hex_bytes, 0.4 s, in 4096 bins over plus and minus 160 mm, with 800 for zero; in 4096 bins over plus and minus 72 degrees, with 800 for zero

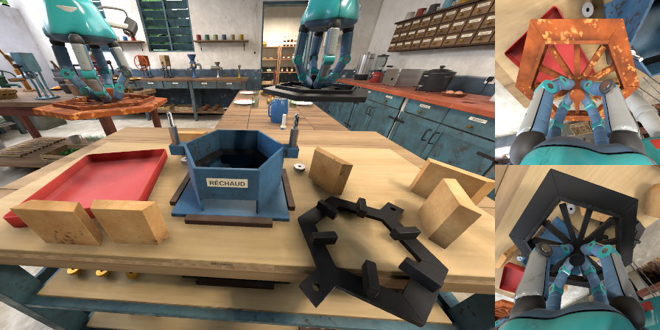R 128 28 343, 1 100 0, -5 0 -100, 14, tips 0 -17 121, 15 0 122, 0 11 122, -12 0 122. L -255 48 323, 0 100 -1, 92 1 38, 14, tips 0 14 123, 15 0 123, 0 -13 123, -12 0 122. Base. Head 6 32. Camera 270, 0 53 85, 100 0 0

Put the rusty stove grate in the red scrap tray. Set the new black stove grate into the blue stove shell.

3848F97C6800800800FFF8008008007FF8007F380080080080080080094C510B097FD7F97D8FFF80080080080180D80080080080080180D7FE800800800800800
